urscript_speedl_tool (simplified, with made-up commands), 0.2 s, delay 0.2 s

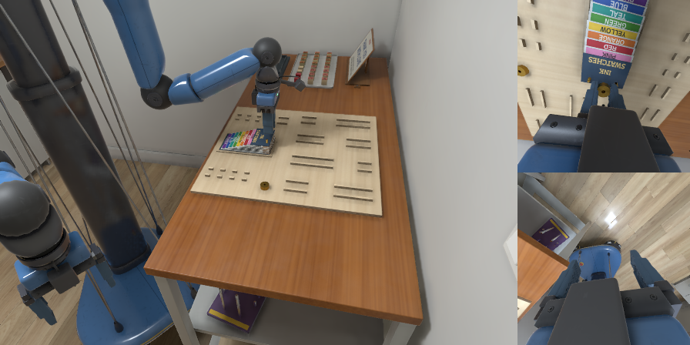R -342 536 320, 0 100 0, -75 0 -66, 94. L 7 545 865, 0 100 0, 21 0 98, 23. Base. Camera 626, -3 64 77, 100 5 0

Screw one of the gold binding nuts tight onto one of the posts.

right: speedl(in_tool([0.000, 0.000, 0.000, 0.00, 0.00, 0.00]), a=5)
right: rq_move(0)
left: speedl(in_tool([0.002, 0.018, 0.009, -0.01, 0.00, -0.05]), a=5)
left: rq_move(203)
set_base([0.000, 0.000, 0.00])
